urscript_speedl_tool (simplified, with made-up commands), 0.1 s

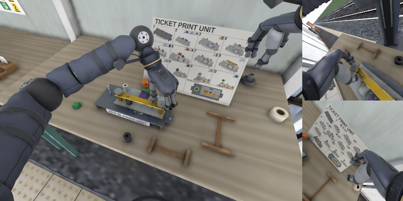R 285 241 347, 0 100 0, 9 0 100, 36, tips 15 21 125, 23 72 125, 6 73 125, -10 40 66, -21 39 59. L 33 412 326, 0 100 0, -70 0 71, 38, tips 15 -20 124, 24 -74 125, 7 -73 125, -10 -40 66, -21 -39 60. Base. Head 0 50. Camera 1376, -1 77 64, 100 1 0

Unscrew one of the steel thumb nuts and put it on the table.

right: speedl(in_tool([0.000, 0.000, 0.000, 0.00, 0.00, 0.00]), a=5)
right: rq_move(158)
right: set_thumb([0.000, 0.000, 0.000])
right: set_index([0.000, 0.000, 0.000])
right: set_middle([0.000, 0.000, 0.000])
right: set_ring([0.000, 0.000, 0.000])
right: set_little([0.000, 0.000, 0.000])
left: speedl(in_tool([0.000, 0.000, 0.000, 0.00, 0.00, 0.00]), a=5)
left: rq_move(167)
left: set_thumb([-0.001, -0.042, 0.000])
left: set_index([-0.001, 0.041, 0.000])
left: set_middle([0.005, 0.036, -0.001])
left: set_ring([0.000, 0.000, 0.000])
left: set_little([0.000, 0.000, 0.000])
set_base([0.000, 0.000, 0.00])
set_head([0.00, 0.00])
